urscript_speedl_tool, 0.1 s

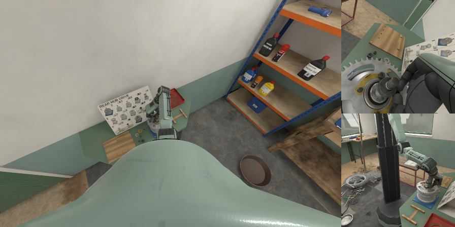R -136 850 506, 9 100 3, -95 9 -30, 0, tips 22 42 129, 25 69 131, 8 52 83, -13 49 74. Base. Head -3 58. Camera 992, 0 85 53, 100 0 0

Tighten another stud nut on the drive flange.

speedl(in_tool([0.000, 0.000, 0.000, 0.00, 0.04, 0.59]), a=5)
rq_move(255)
set_thumb([0.000, 0.000, 0.000])
set_index([0.000, 0.000, 0.000])
set_middle([0.000, 0.003, -0.017])
set_ring([0.000, 0.012, -0.019])
set_base([0.000, 0.000, 0.00])
set_head([0.00, 0.00])
